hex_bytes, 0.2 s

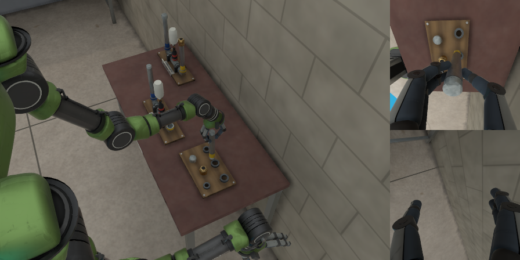R 214 1122 407, 54 83 14, 80 -56 24, 126, tips 0 -75 146, 12 74 147, -12 74 147. L 58 1190 927, -4 100 -1, 94 4 33, 17, tips 0 19 144, 12 -15 146, -12 -15 146. Base. Camera 2129, -1 78 63, 100 1 0

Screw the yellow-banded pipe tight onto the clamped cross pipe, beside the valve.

800800800800800800000800800800800800800800800800A2D6E078A7FD7EE6CCFC38007E57F28008157F38008147F3800800800
